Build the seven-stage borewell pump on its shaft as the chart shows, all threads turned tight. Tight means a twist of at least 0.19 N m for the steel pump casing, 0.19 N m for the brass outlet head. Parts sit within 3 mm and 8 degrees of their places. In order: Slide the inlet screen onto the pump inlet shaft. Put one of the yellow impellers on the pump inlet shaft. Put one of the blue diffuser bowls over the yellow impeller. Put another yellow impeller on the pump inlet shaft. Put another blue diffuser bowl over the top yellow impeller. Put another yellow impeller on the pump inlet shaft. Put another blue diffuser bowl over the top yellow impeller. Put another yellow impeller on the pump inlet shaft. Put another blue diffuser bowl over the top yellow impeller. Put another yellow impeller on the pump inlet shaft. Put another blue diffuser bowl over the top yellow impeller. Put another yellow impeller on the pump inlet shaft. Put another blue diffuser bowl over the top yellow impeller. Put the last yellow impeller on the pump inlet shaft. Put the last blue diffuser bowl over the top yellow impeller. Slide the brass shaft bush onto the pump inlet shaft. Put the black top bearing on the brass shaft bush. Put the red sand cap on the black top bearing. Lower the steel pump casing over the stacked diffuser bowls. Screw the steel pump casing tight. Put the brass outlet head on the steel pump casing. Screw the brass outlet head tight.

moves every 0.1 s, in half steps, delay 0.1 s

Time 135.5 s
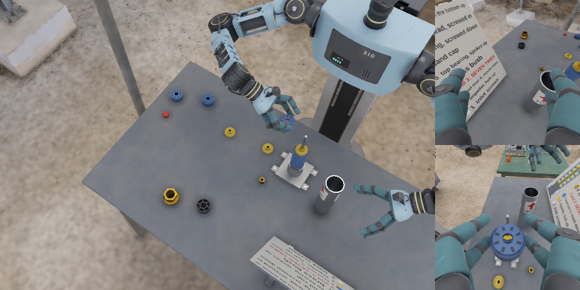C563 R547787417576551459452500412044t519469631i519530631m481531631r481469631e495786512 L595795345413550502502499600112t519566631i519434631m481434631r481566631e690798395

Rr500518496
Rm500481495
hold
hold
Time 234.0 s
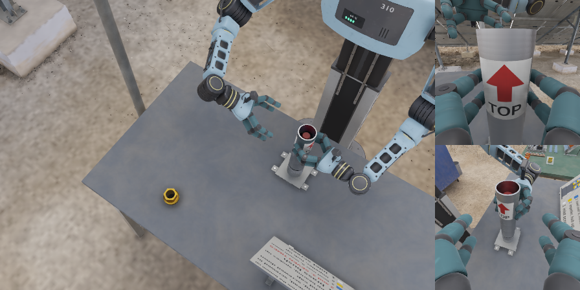C563 R531790418583550475472500404095t519444631i519555631m481556631r481444631e506757506 L560811410428500569569500572052t518533630i519464631m481464631r481533631e653778418

R508496495500494504500 L511502495500500500500t500491498i500516497m500516497r500486497
R512492490503484508500 Lt500497500i500506500m500506500r500495500
R515488483504474514500 L515500493t500501500i500499500m500499500r500501500
R518486477505466518500 L520498487t500503500i500497500m500497500r500503500
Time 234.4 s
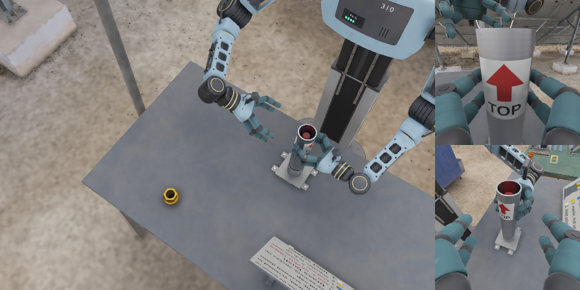C563 R532789418583552480477500403095t519444631i519555631m481556631r481444631e506756504 L560811410428500569569500572054t518533631i519463631m481463631r481533631e652778418

R519486474502462522500 L534496471t500505500i500496500m500496500r500505500
R522486474501462523500 L547492458t500518500i500485500m500485500r500518500
R521486477501462523500 L560484448t500516500i500485499m500485499
R520486480499460522500 L567476441t500512500i500491499m500490499r500512500
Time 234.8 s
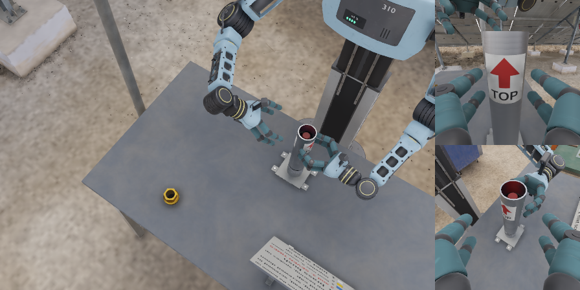C563 R535787413578562499499500400095t519444631i519555631m481556631r481444631e506754491 L566810405428500569569500572073t518544631i519455632m481455632r481542631e655778416

R519486481497460521500 L573464435t500503500m500497500
R520488483495460522500 L573450433i500501500m500501500
R522488482495460522500 L573438433
R523488483495460522500e510464444 L569434437
